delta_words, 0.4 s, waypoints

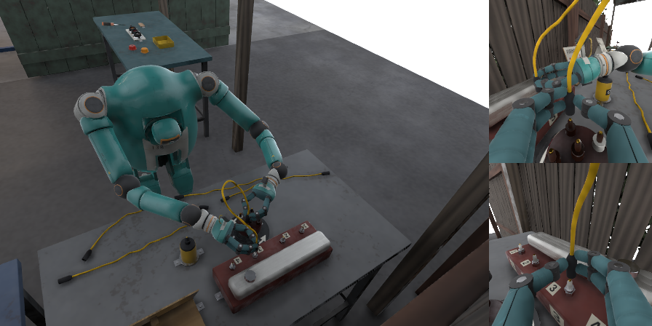R 86 871 558, 93 17 -33, -32 -7 -94, 8, tips 0 -11 143, 12 13 145, -12 14 146. L 70 863 674, -51 15 -85, -85 8 53, 8, tips 0 12 144, 12 -13 146, -12 -14 146. Base. Camera 1006, 4 67 74, 100 -6 0

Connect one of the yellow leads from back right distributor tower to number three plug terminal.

R right 1 down 8 away 2 tipaway 0 close 8t500522488i500481491m500481491 L right 1 down 10 away 2 tipaway 1 ccw 2 close 8t500483492i500514495m500515494 B500500500
